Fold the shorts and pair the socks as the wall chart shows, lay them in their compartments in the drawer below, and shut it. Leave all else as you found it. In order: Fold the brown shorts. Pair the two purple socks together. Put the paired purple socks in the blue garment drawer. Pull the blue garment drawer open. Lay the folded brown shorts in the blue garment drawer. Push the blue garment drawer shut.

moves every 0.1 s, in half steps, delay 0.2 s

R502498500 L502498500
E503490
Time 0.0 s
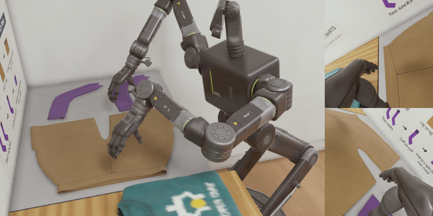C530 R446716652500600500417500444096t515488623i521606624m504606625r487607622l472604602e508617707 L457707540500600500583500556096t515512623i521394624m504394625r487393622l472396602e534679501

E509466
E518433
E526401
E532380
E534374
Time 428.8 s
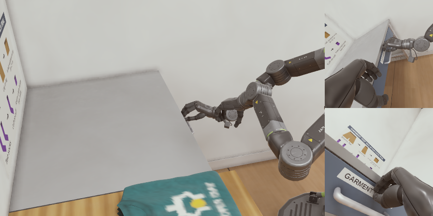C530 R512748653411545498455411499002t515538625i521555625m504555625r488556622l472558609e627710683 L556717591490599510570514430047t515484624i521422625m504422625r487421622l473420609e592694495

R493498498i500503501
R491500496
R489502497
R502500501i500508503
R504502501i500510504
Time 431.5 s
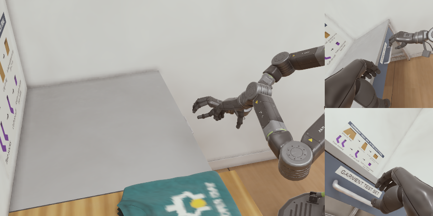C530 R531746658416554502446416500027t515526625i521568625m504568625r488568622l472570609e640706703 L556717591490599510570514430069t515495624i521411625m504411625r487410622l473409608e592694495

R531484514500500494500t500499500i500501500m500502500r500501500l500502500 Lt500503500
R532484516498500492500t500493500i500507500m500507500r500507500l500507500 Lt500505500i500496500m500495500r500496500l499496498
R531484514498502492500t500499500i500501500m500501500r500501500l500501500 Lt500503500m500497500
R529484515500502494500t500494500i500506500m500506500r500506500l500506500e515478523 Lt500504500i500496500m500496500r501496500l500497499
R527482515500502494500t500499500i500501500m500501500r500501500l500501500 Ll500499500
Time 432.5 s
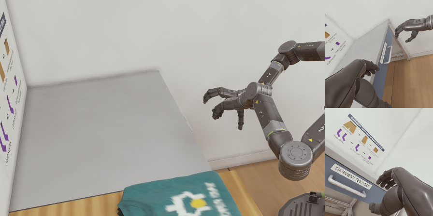C530 R546740666423564504436423503050t515514625i521580626m504580626r488580622l472582609e650697716 L556717592490599510570514430092t515507624i521400625m504400625r487400622l473402605e592694495

R515488510499500496500t500489500i500511500m500510500r500511499l500508499
R510492505t500485500i500516500m500515500r500516500l500511497
R504496501t500484499i500516499m500516499r500515500l500510496
Rl500510495
Ri500504500m500505500r500505500l500507497
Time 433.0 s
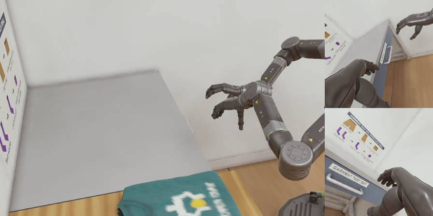C530 R549737668425566504434425503081t515499625i521595626m504594626r487596622l472593608e653695718 L556717592490599510570514430096t515509624i521398625m504398625r487397622l472398604e592694495

Rr500502500
hold
hold
hold
hold
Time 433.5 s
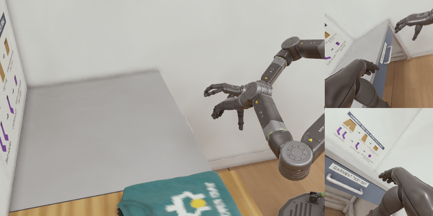C530 R549737668425566504434425503096t515491624i521602625m504602626r487603622l472602604e653695718 L556717592490599510570514430096t515509624i521398625m504398625r487397622l472398604e592694495

hold
R502498501
hold
hold
hold
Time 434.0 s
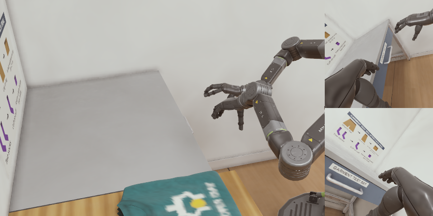C530 R549737668425566504434425503096t515491624i521602625m504602626r487603622l472602604e653695718 L556717592490599510570514430096t515509624i521398625m504398625r487397622l472398604e592694495

hold
hold
hold
hold
hold
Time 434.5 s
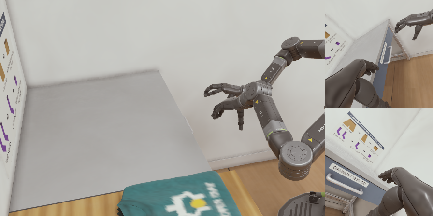C530 R549737668425566504434425503096t515491624i521602625m504602626r487603622l472602604e653695718 L556717592490599510570514430096t515509624i521398625m504398625r487397622l472398604e592694495

done
